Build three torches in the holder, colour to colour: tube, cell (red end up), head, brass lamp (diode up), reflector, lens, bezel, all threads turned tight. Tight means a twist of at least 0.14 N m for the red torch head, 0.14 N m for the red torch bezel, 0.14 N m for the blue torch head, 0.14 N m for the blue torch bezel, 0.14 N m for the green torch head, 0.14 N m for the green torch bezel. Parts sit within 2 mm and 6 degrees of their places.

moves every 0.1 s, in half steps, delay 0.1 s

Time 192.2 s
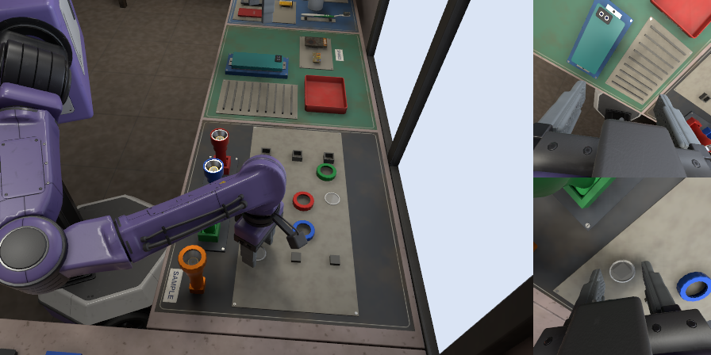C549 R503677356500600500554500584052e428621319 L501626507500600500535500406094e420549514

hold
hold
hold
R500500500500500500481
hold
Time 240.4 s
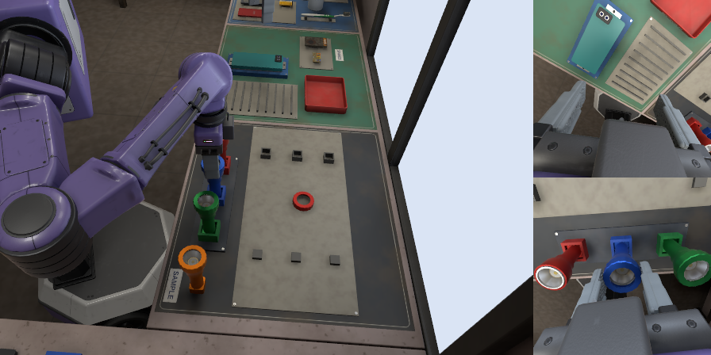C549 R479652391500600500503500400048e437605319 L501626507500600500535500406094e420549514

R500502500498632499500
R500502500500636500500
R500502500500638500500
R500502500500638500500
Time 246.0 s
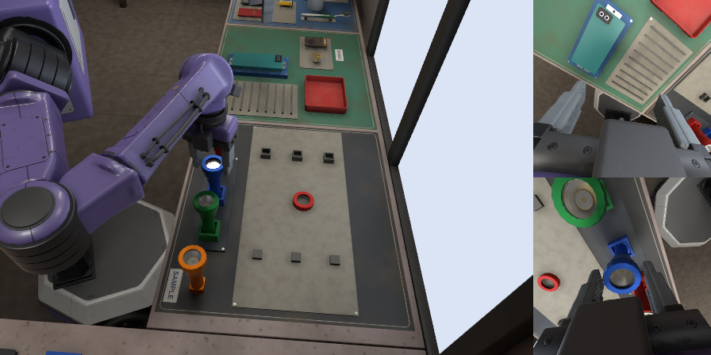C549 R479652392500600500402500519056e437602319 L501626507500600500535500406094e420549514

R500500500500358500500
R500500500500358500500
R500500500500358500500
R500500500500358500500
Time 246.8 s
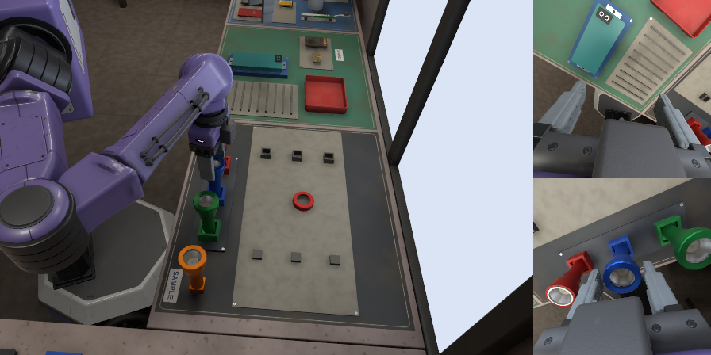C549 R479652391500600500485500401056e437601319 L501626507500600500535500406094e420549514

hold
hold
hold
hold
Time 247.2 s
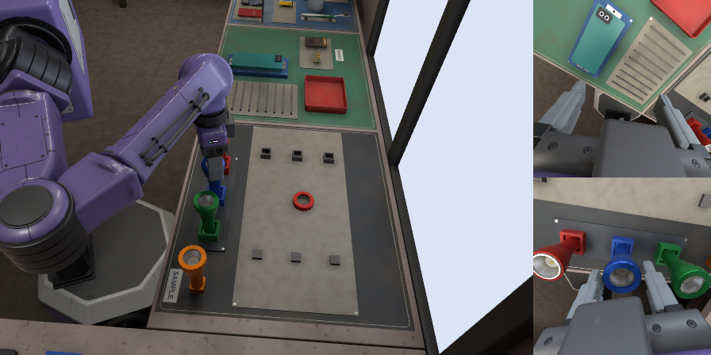C549 R479652391500600500528500404056e437601319 L501625507500600500535500406094e420549514

hold
R498500499500544500488
R499500502500586500500
R499500502500622500500
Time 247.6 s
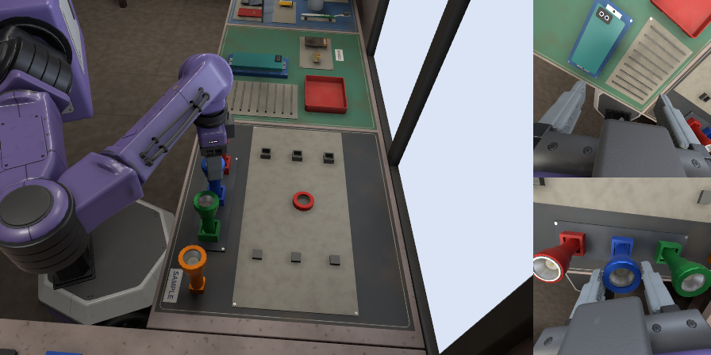C549 R479652391500600500517500401047e437601319 L501626507500600500535500406094e420549514

R500500500500634500494
R500500500500636500500
R500500500500638500500
R500500500500638500500
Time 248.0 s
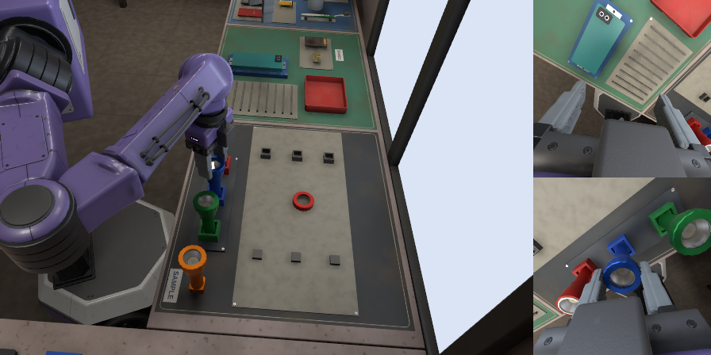C549 R479652392500600500446500416047e437601319 L501626507500600500535500406094e420549514

R500500500500638500500
R500500500500638500500
R500500500500638500500
R500500500500638500500
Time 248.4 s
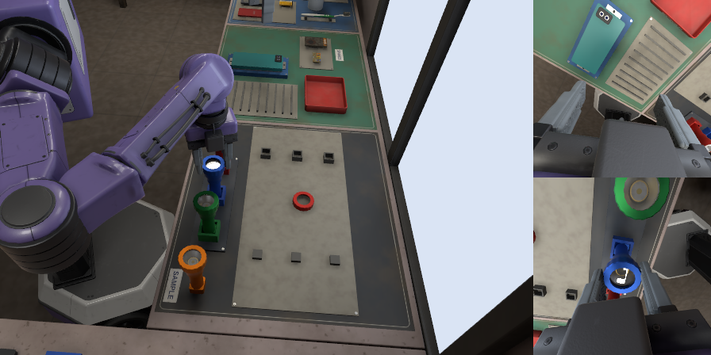C549 R479653392500600500402500479047e437601319 L501626507500600500535500406094e420549514

R498500499500638500500
R498500499498638499500
R498500499498638499500
R500500500500638500500
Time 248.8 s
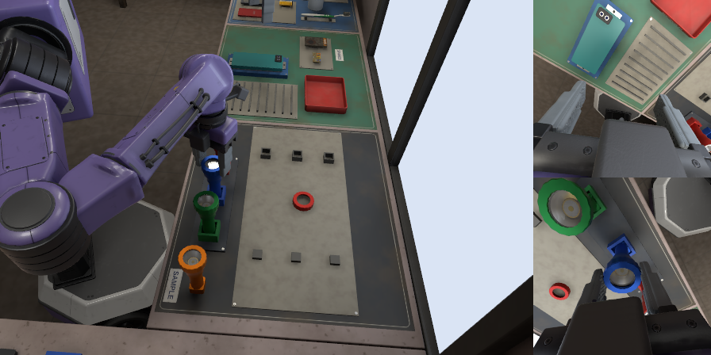C549 R479653392500600500416500554047e437602319 L501626507500600500535500406094e420549514

R500500500500638500500
R500500500499638502500
R500500500499638502500
R498500499499640502500
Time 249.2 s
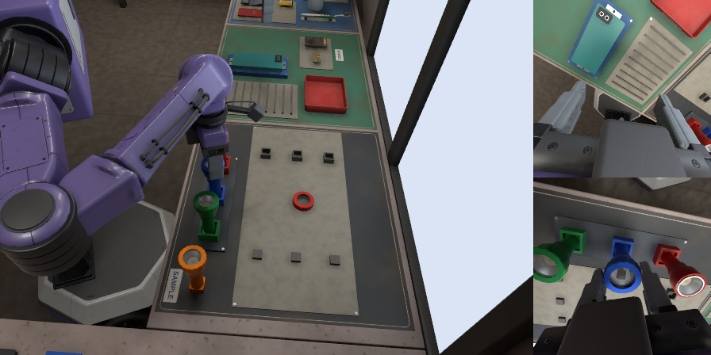C549 R479653392500600500479500598047e437603319 L501626507500600500535500406094e420549514

R498500499498640499500
R498500499498638499500
R498500499499638502500
R498500499499638502500
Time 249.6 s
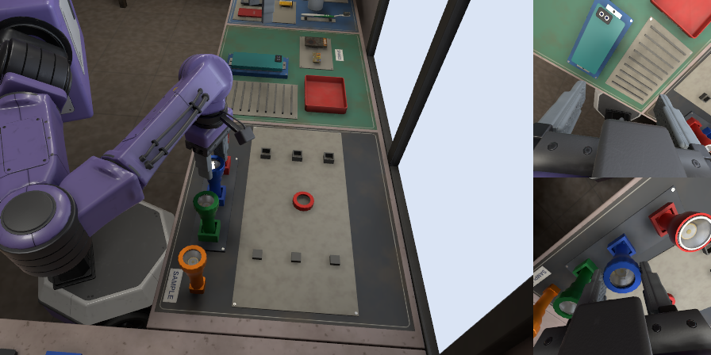C549 R479653392501600500554499584047e437604319 L501626507500600500535500406094e420549514

R498500499499638502500
R498500499499638502500
R498500499499638502500
R498500499499638502500
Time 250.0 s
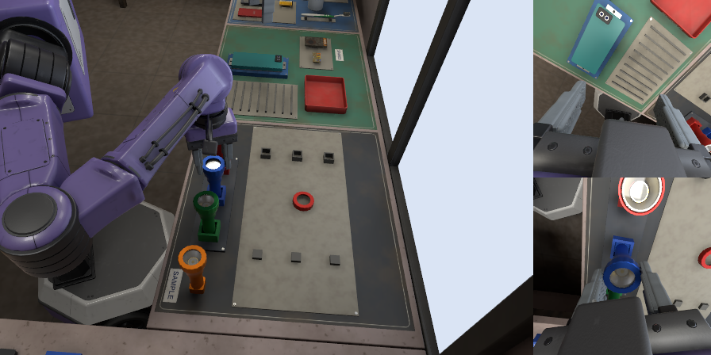C549 R479653392501600500598499521047e437604319 L501626507500600500535500406094e420549514

R498500499499638502500
R498500499499638502500
R498500499499632502500
R500500500500594500500
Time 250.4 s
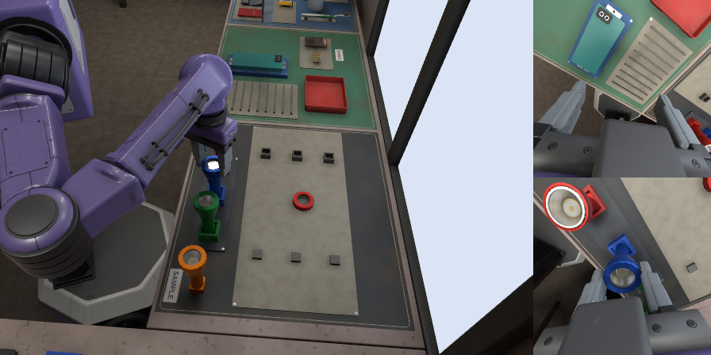C549 R479653391500600500584500446047e437605319 L501626507500600500535500406094e420549514

R500500500500552500500
hold
hold
hold
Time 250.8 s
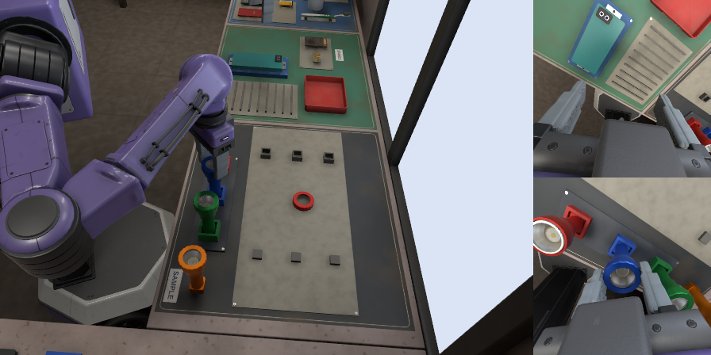C549 R479653391500600500563500422047e437606319 L501625507500600500535500406094e420549514

hold
R500500500500458500510
R500500500500414500508
R500500500500378500500
R499500502500366500500
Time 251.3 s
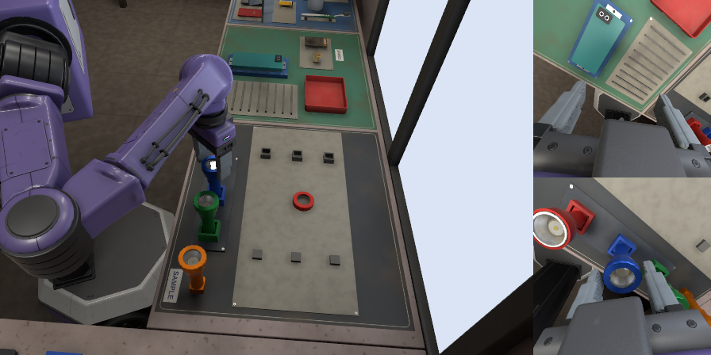C549 R479653391500600500576500435055e437605319 L501626507500600500535500406094e420549514

R499498502500362500500
R499498502500362500500
R498500499500362500500
R500500500500362500500
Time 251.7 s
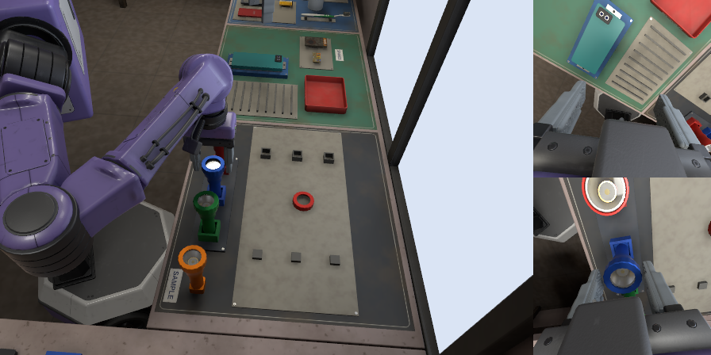C549 R479653392500600500600500506055e437604319 L501626507500600500535500406094e420549514

R500500500500362500500
R500500500500362500500
R500500500500362500500
R500500500500362500500
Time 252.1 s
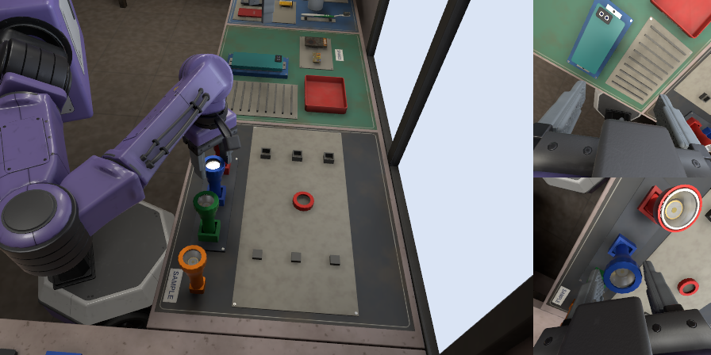C549 R479653392500600500566500575055e437603319 L501626507500600500535500406094e420549514

R500500500500362500500
R500500500500362500500
R500500500500362500500
R500500500500362500500
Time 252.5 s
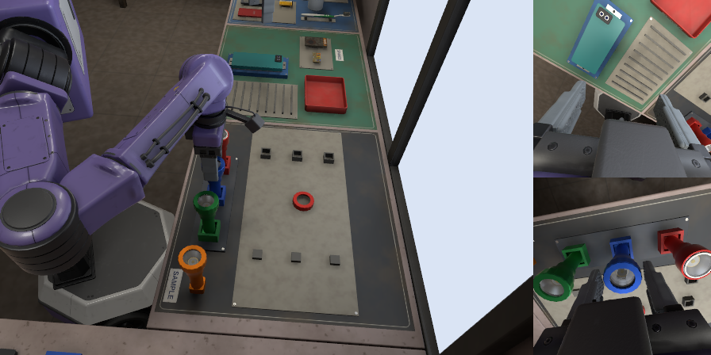C549 R479653392500600500494500600055e437602319 L501626507500600500535500406094e420549514

R500498500500362500500
R500500500500362500500
R500500500500362500500
R500500500500362500500
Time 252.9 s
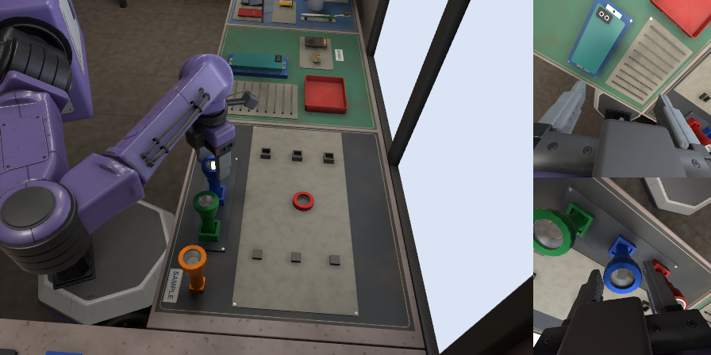C549 R479653392500600500425500566055e437602319 L501626507500600500535500406094e420549514

R498500499500362500500
R500500500500362500500
R500498500502362501500
R500500500500362500500
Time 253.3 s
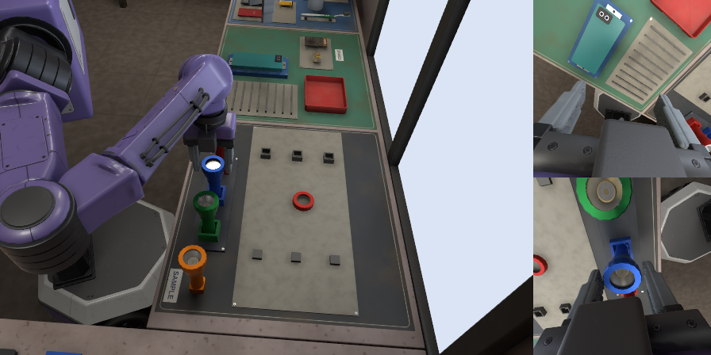C549 R479653391500600500400500494055e437602319 L501626507500600500535500406094e420549514

R500500500500362500500
R500500500500362500500
R499500502500362500500
R497500501500362500500
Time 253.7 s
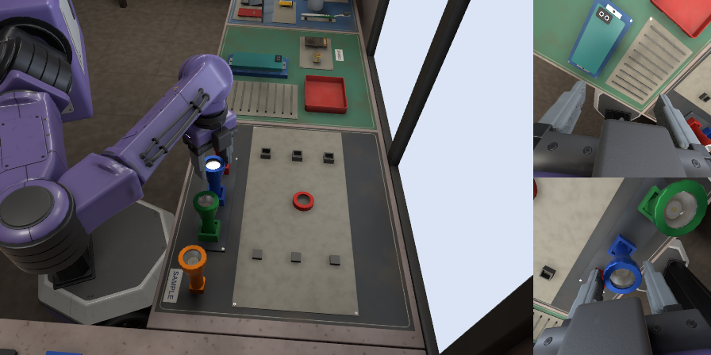C549 R479653391500600500434500425055e437601319 L501626507500600500535500406094e420549514

R500498500500362500500
R500498500500368500500
R500500500499406502500
R500500500500448500500
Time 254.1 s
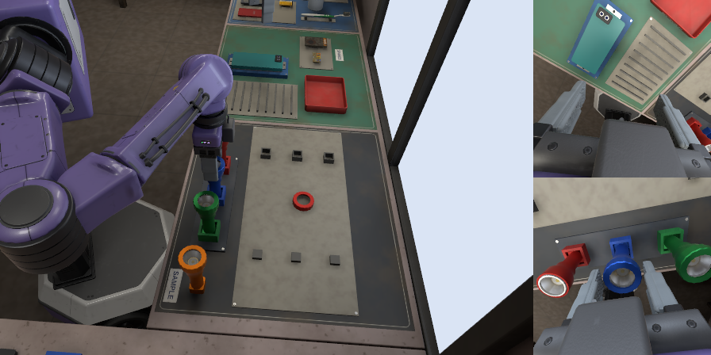C549 R479653392500600500506500400055e437601319 L501625507500600500535500406094e420549514

R500500500
hold
hold
hold
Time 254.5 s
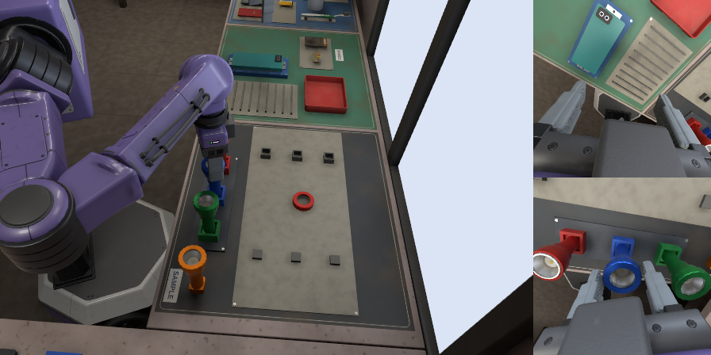C549 R479653391500600500528500404055e437601319 L501626507500600500535500406094e420549514

R500500500500544500488
R500500500500588500500
R500500500500622500500
R500500500499634502500
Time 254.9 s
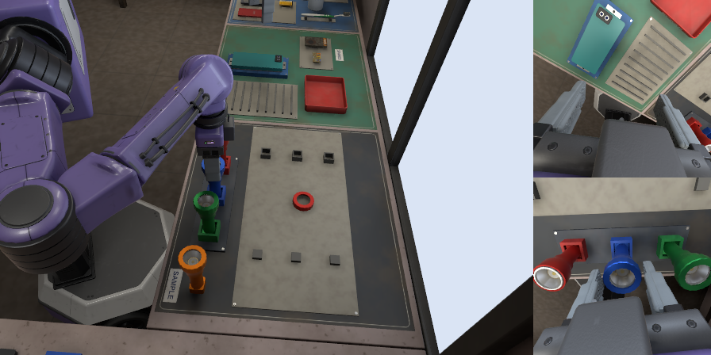C549 R479653391500600500500500400055e437601318 L501626507500600500535500406094e420549514

R497500501499636502500
R500500500500638500500
R500500500500638500500
R500500500500638500500
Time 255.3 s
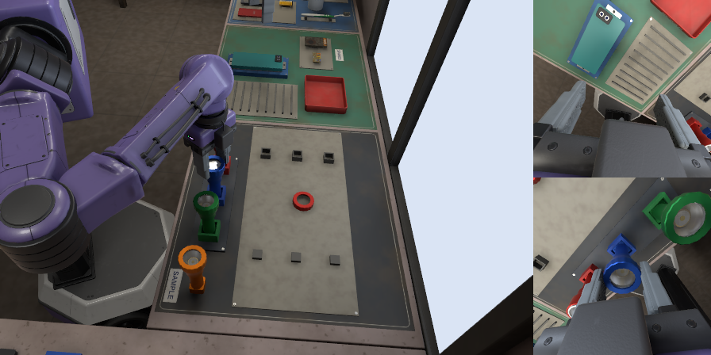C549 R479653392500600500430500428048e437601319 L501626507500600500535500406094e420549514

R500500500500638500494
R500500500500638500500
R500500500498638499500
R498500499498638499500
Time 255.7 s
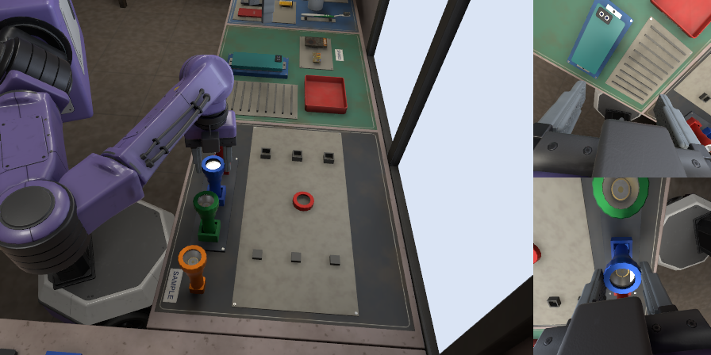C549 R479653392500600500400500498047e437602319 L501626507500600500535500406094e420549514

R498500499498638499500
R500500500500638500500
R500500500500638500500
R500500500500638500500
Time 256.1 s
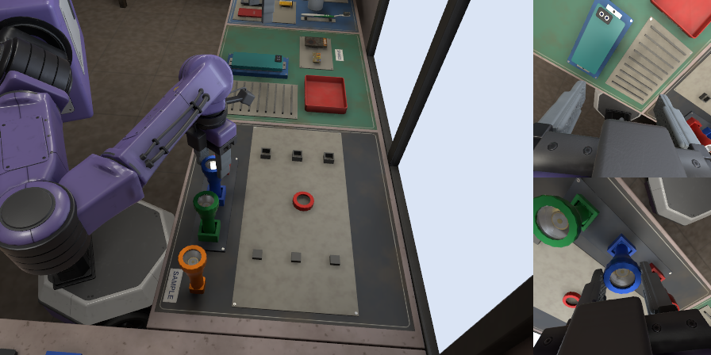C549 R479653392500600500428500569047e437602319 L501626507500600500535500406094e420549514

R500500500500638500500
R500500500499638502500
R498500499499638502500
R498500499499638502500
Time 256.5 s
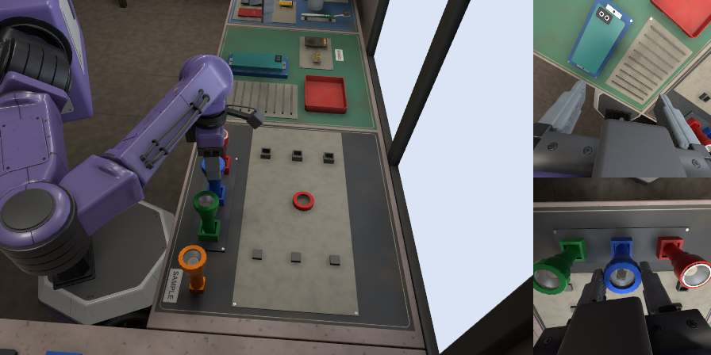C549 R479653392500600500498500600047e437603319 L501626507500600500535500406094e420549514

R498500499498638499500
R498500499497638501500
R498500499499638502500
R498500499499638502500
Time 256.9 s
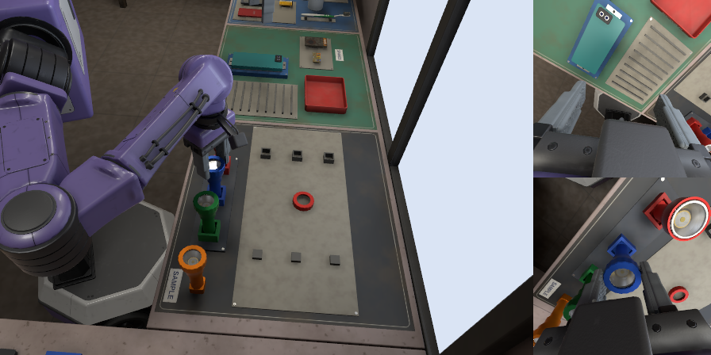C549 R479653392500600500569500572047e437603319 L501626507500600500535500406094e420549514

R498500499499638502500
R498500499499638502500
R498500499499638502500
R498500499499638502500
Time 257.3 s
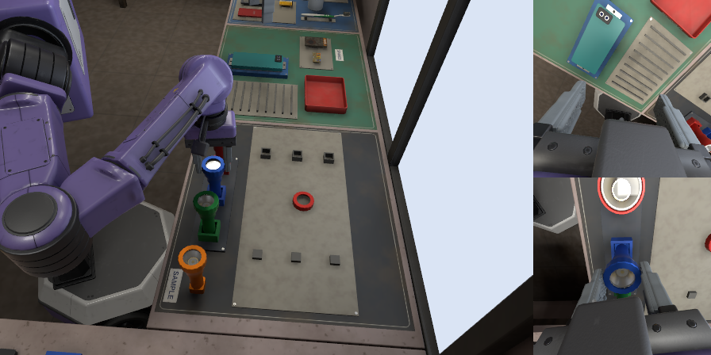C549 R479653392500600500600500502047e437604319 L501626507500600500535500406094e420549514

R498500499499638502500
R498500499499632502500e503514504
R498500499500596500500
hold
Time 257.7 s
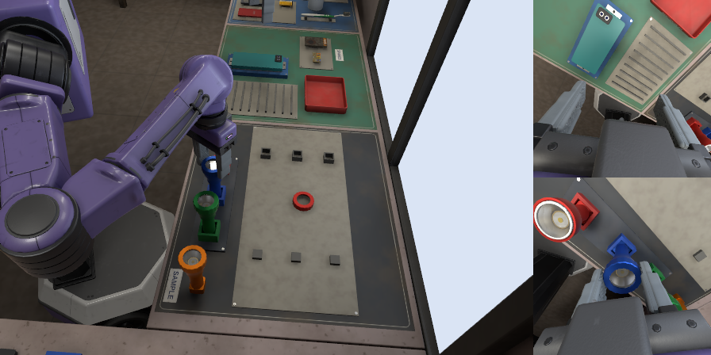C549 R479653391500600500573500432047e437605319 L501626507500600500535500406094e420549514

hold
hold
hold
hold
R500500500500454500510
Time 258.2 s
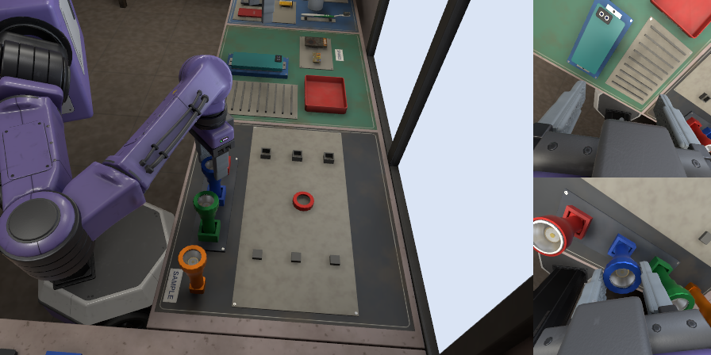C549 R479653391500600500563500422047e437607319 L501626507500600500535500406094e420549514

R500500500500410500508
R500500500500372500500
R500498500499360502500
R499500502499356502500
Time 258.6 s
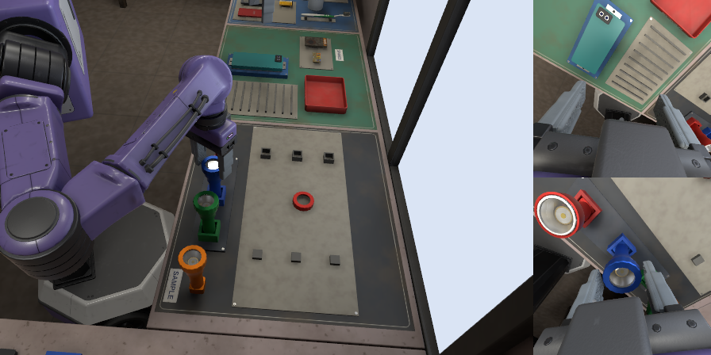C549 R479653391500600500588500452055e437606319 L501625507500600500535500406094e420549514

R500500500500356500500
R499500502500356500500
R500500500500356500500
R500498500500356500500
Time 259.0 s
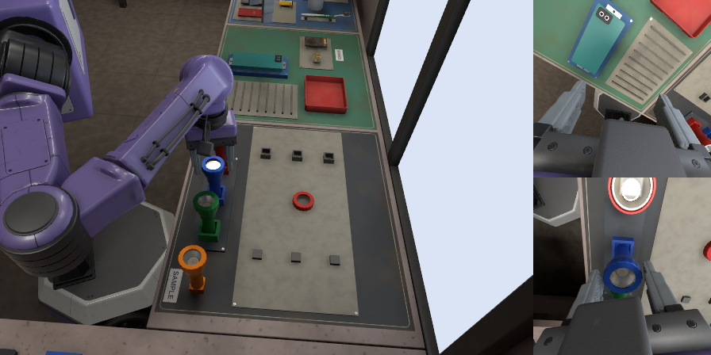C549 R479653391500600500595500531055e437604319 L501626507500600500535500406094e420549514

R500500500500356500500
R500498500502356501500
R500500500502362501500
R500500500500400500500
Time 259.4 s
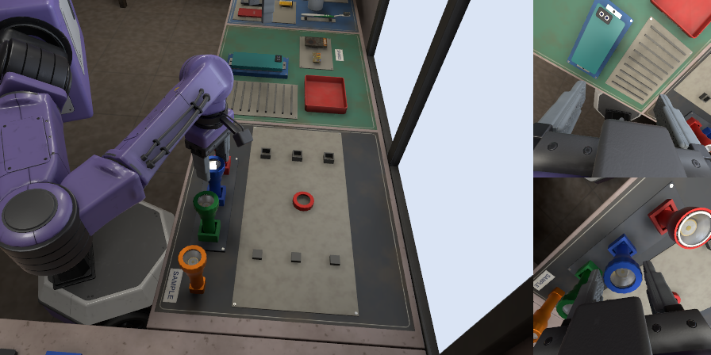C549 R479653391500600500542500591055e437603319 L501626507500600500535500406094e420549514

R500500500500444500500
hold
hold
hold
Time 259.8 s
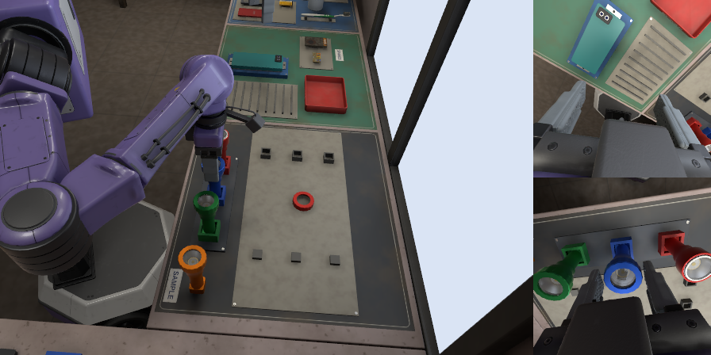C549 R479653391500600500499500600055e437602319 L501626507500600500535500406094e420549514

hold
R500500500500538500488
R499500502500576500500
R499500502500608500500
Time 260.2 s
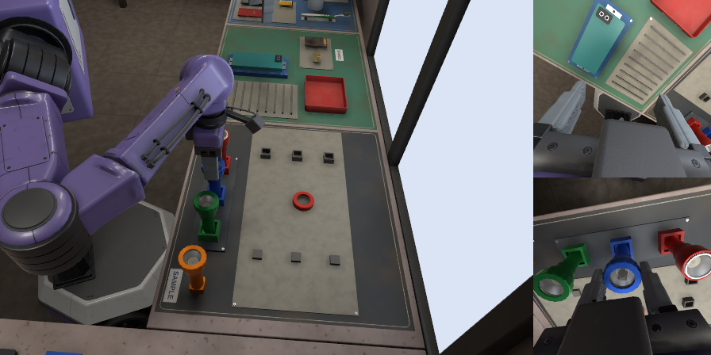C549 R479653391500600500503500600048e437603319 L501626507500600500535500406094e420549514

R498500499500618500500
R498500499500620500493
R500500500500620500504
R500500500500620500500
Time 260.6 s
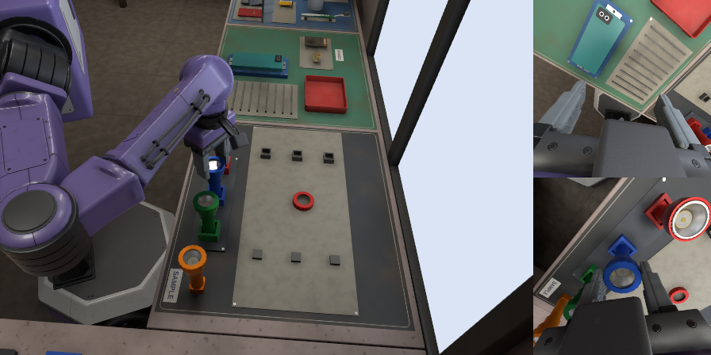C549 R479653391500600500568500574048e437603319 L501626507500600500535500406094e420549514

R500500500500618500500
R500500500498612499500
R500500500498602499500
R500500500498584499500
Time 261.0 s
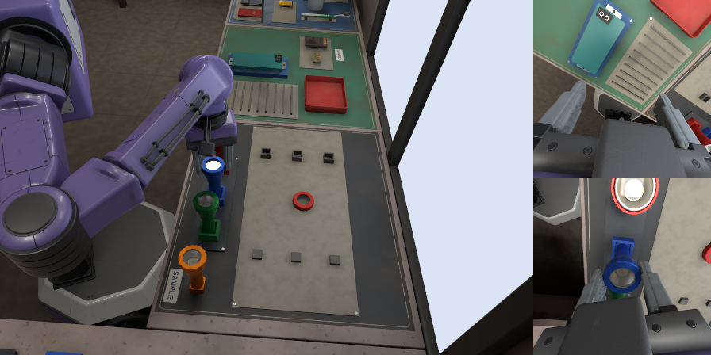C549 R479653391500600500599500517048e437604319 L501625507500600500535500406094e420549514

R500500500500562500500
R500500500500538500500
hold
hold
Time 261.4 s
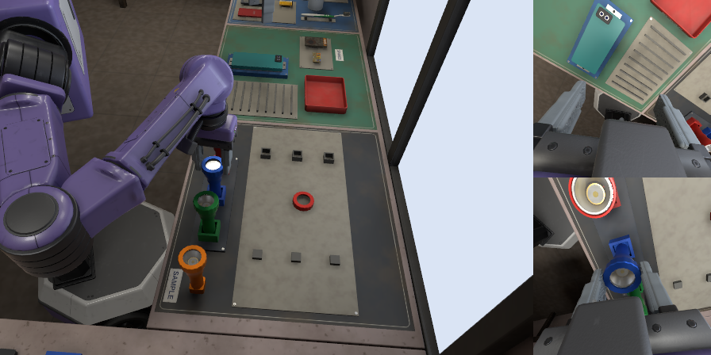C549 R479653391500600500598500483048e437605319 L501625507500600500535500406094e420549514

hold
hold
R500500500500538500500
R500500500500572500500
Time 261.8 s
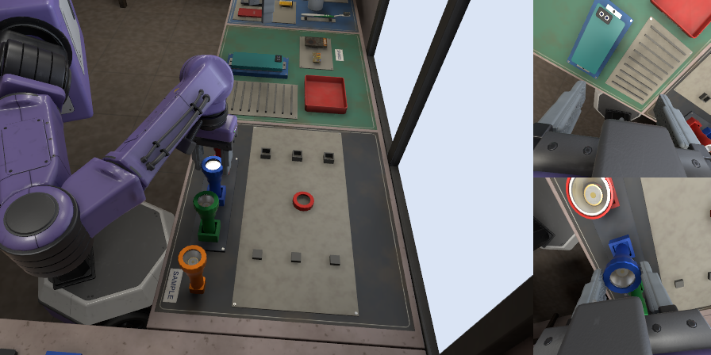C549 R479653391500600500598500481048e437605319 L501626507500600500535500406094e420549514

R500500500500592500500
R500500500500586500500
R499500502500558500500
hold
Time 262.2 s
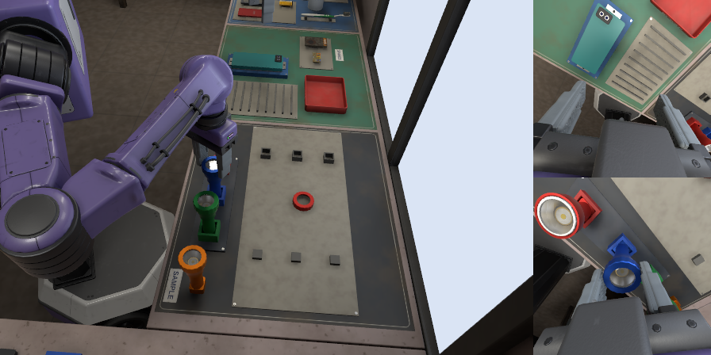C549 R479653391500600500579500439047e437605319 L501625507500600500535500406094e420549514

R500500500500512500500
hold
hold
hold
R500500500500502500517
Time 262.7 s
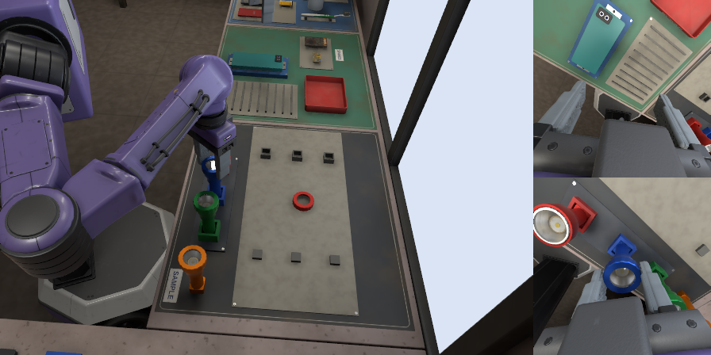C549 R479653391500600500574500433047e437606319 L501626507500600500535500406094e420549514

hold
hold
hold
R500490500500498500500
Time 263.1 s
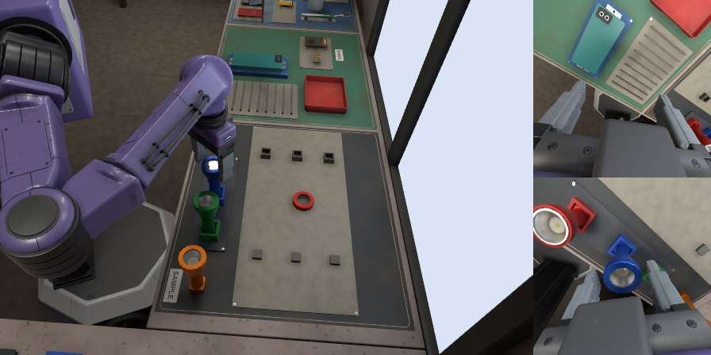C549 R479653391500600500574500432064e437606319 L501626507500600500535500406094e420549514

R500472500500494500500
R513460500500472500500
R538460500500438500500
R564470500500404500500
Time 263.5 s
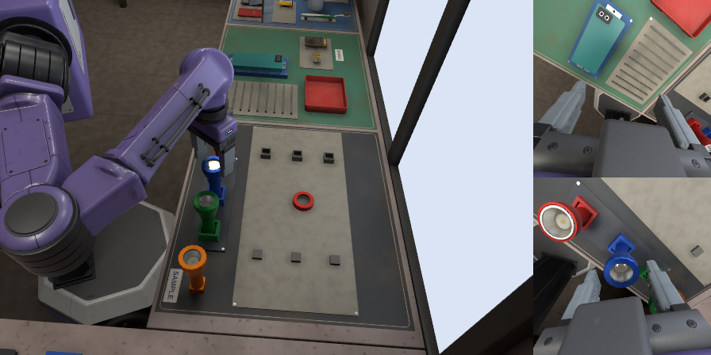C549 R480649391500600500579500439064e438604319 L501625507500600500535500406094e420549514

R580484500500386500500
R587494499500380500500
R590500498500378500500e541426529
R590504498501378498500
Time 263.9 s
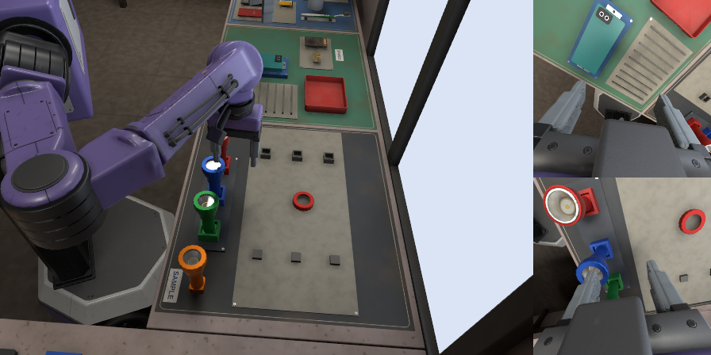C549 R492646391500600500600500497064e444592322 L501626507500600500535500406094e420549514

R589510500503378499500
R589516500503378499500
R589520500501378498500
R584528500501376498500
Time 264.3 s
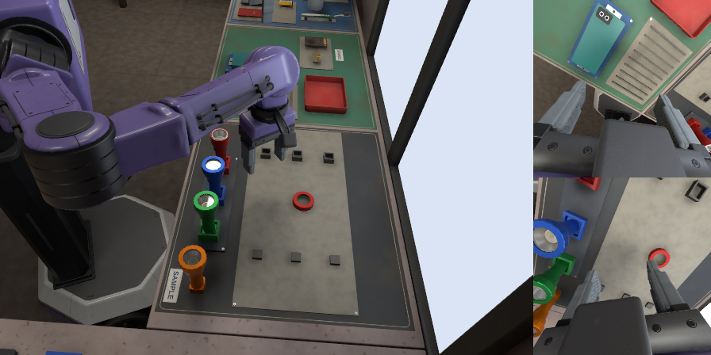C549 R507648391499600500579500562064e451581328 L501625507500600500535500406094e420549514

R582534499501376498500
R575544500501376498500
R571554500501378498500
R559564500501378498500
